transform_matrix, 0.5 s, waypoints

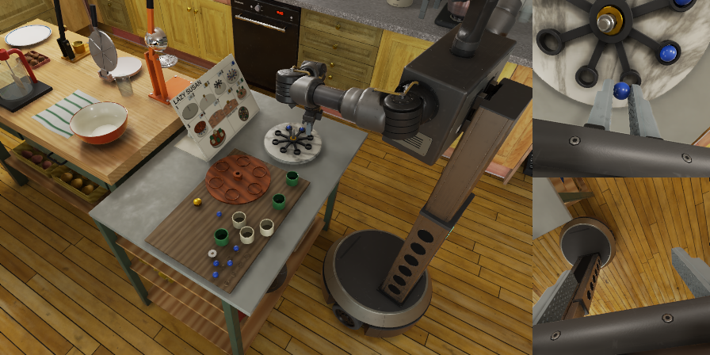R 323 -418 500, 0 0 -100, 0 -100 0, 110. L 497 51 79, 0 0 -100, 40 -92 0, 18. Base. Camera -201 1068 1138, 46 -49 -75, -73 -68 0
right matrix: 1.000 0.000 0.000 0.323 0.000 -1.000 0.001 -0.418 0.000 -0.001 -1.000 0.500; gripper: 0.110
left matrix: 0.919 0.395 -0.001 0.497 0.395 -0.919 0.002 0.051 0.000 -0.002 -1.000 0.079; gripper: 0.018
base: 0.000 0.000 0.000

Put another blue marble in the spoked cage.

right matrix: 1.000 0.000 0.000 0.323 0.000 -1.000 0.001 -0.417 0.000 -0.001 -1.000 0.500
left matrix: 0.919 0.395 0.003 0.499 0.395 -0.919 0.000 0.035 0.003 0.002 -1.000 0.057; gripper: 0.016
